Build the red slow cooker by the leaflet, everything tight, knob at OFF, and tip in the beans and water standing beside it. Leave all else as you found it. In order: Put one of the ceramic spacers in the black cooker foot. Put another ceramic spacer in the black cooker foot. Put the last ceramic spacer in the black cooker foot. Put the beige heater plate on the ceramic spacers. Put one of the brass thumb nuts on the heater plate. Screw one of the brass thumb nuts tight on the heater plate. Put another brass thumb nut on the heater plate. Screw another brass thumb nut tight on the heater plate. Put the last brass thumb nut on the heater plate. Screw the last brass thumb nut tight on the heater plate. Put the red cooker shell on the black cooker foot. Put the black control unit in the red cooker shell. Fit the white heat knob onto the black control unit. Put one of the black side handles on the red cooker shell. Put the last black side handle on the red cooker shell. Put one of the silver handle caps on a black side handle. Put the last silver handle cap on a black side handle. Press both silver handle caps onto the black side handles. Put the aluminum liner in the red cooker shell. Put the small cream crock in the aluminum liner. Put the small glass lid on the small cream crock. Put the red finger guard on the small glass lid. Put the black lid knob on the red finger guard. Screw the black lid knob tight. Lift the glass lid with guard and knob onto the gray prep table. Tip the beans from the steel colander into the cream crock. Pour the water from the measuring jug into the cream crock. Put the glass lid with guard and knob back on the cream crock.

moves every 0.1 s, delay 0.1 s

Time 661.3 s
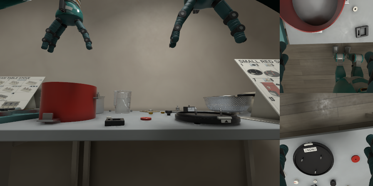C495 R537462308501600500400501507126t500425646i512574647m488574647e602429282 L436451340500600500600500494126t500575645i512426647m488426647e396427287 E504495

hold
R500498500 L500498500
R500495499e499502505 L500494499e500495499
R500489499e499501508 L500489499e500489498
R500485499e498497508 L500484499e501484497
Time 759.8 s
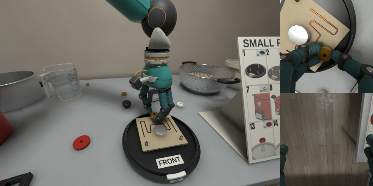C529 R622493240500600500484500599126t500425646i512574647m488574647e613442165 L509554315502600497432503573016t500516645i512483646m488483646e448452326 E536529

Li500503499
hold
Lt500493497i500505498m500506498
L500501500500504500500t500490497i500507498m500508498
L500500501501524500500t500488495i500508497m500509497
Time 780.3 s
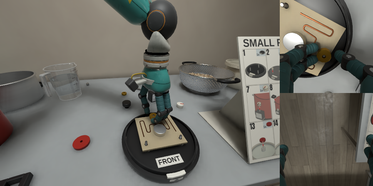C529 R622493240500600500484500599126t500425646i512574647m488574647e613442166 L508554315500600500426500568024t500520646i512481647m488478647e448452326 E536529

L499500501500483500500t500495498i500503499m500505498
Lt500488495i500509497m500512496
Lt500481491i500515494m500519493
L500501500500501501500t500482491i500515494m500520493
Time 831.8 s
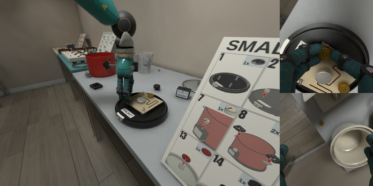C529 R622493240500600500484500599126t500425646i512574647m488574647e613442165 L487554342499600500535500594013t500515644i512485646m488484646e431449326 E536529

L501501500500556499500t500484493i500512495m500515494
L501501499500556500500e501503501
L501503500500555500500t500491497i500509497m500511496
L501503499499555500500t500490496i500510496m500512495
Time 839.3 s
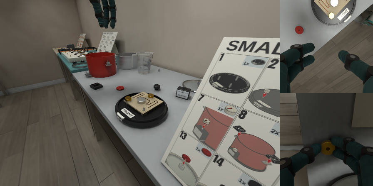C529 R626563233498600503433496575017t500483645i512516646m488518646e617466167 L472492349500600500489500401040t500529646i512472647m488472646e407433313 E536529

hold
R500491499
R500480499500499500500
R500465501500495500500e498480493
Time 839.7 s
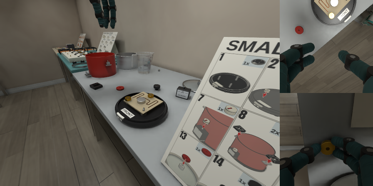C529 R626561232498600503433496574017t500483645i512516646m488518646e617465167 L472492349500600500489500401040t500529646i512472647m488472646e407433313 E536529

R499455501500490500500
R499447502500482500500
R498442502500474500500
R497441502499471500500t500508497i500495498m500492497
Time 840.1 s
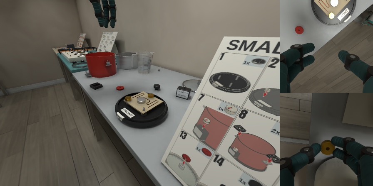C529 R626538233498600503416497555017t500483645i512516646m488518646e615454161 L472492349500600500489500401040t500529646i512472647m488472646e407433313 E536529

R497441502499471499500t500509497i500494498m500491497
R497442502500472499500t500510497
R497442502500472500500
R493444504499471500500e497484504
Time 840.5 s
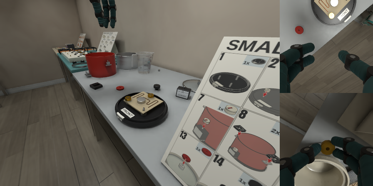C529 R624512234499600502401498515016t500483645i512516646m488518646e613448158 L472492349500600500489500401040t500529646i512472647m488472646e407433313 E536529

R489450508499470500500
R478456515499471500500
R467464521499472500500t500508497m500492498
R458475527500472500500t500506498i500497499m500494498
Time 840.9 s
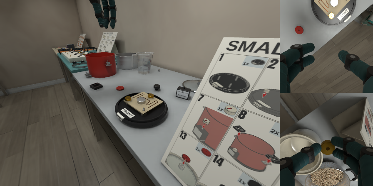C529 R617495238499600500403499478016t500483645i512516646m488518646e612444162 L472492349500600500489500401040t500529646i512472647m488472646e407433313 E536529

R453487531500471500500
R450496532499471500500m500493498e502497540
R450499532499471500500e499495543
R450500532500471500500
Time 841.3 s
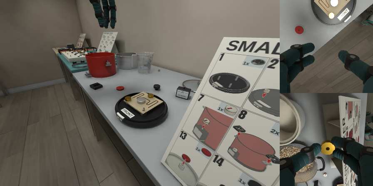C529 R597490250500600499421499439017t500483645i512516646m488518646e614442176 L472492349500600500489500401040t500529646i512472647m488472646e407433313 E536529

R449500532500470501500
R449500532499470501500
R449500532499471501500e487500551
R450499533500471501500t500506498e482498550
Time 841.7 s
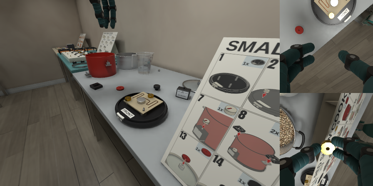C529 R575490264500600497455498411017t500483645i512516646m488518646e611442197 L472492349500600500489500401040t500529646i512472647m488472646e407433313 E536529

R450499532500471501500e479499549
R455500529500474501500e478500544
R461501524500478501500
R471499518501483500500
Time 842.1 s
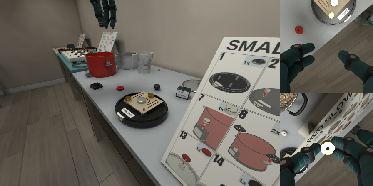C529 R555489276500600496494496400017t500483645i512516646m488518646e603441218 L472492349500600500489500401040t500529646i512472647m488472646e407433313 E536529

R481499512501489500500
R491500506500495501500
R498500502500498501500
hold
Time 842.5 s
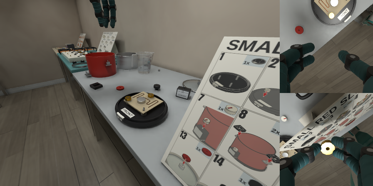C529 R548489281500600497508497400017t500483645i512516646m488518646e597442226 L472492349500600500489500401040t500529646i512472647m488472646e407433313 E536529

hold
hold
B500502499
B500505498
B500509496
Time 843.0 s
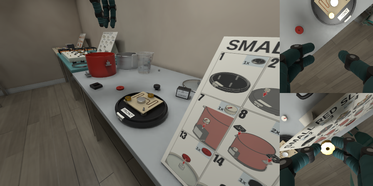C529 R548489281500600497508497400017t500483645i512516646m488518646e597442226 L472492349500600500489500401040t500529646i512472647m488472646e407433313 E536529

B500512495
B500516494
R499500500 B500519492
B501522491
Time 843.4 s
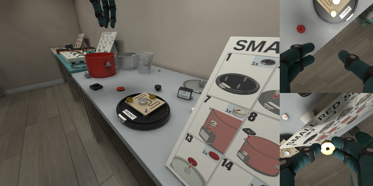C529 R548489281500600497508497400017t500483645i512516646m488518646e597442226 L472492349500600500489500401040t500529646i512472647m488472646e407433313 E536529

B501525489
B501528488
B500530487
B500533487
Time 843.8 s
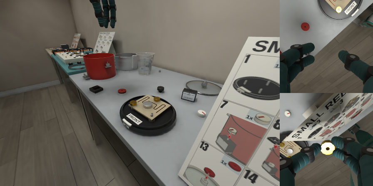C529 R548489281500600497508497400017t500483645i512516646m488518646e596442227 L472492349500600500489500401040t500529646i512472647m488472646e406433314 E536529

B501534486
B501536485
L500501501 B501537484
B501538484
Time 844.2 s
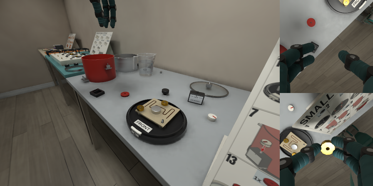C529 R548489281500600497508497400017t500483645i512516646m488518646e595442227 L472492349500600500489500401040t500529646i512472647m488472646e406433315 E536529

B501539484
B501540484
B501540484
B501539483
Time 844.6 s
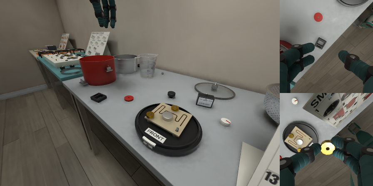C529 R548489281500600497508497400017t500483645i512516646m488518646e597442226 L472492349500600500489500401040t500529646i512472647m488472646e407433313 E536529

B501539483
B501537484
B501536485
B501534486
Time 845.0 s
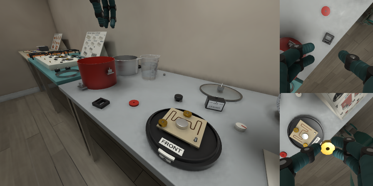C529 R548489281500600497508497400017t500483645i512516646m488518646e597442226 L472492349500600500489500401040t500529646i512472647m488472646e407433313 E536529

B501532487
B501530488
B500528488
B500525489
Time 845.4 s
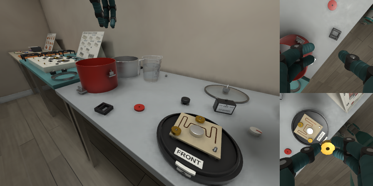C529 R548489281500600497508497400017t500483645i512516646m488518646e597442226 L472492349500600500489500401040t500529646i512472647m488472646e407433313 E536529

B500522491
B501519492
B501516493
B500512495
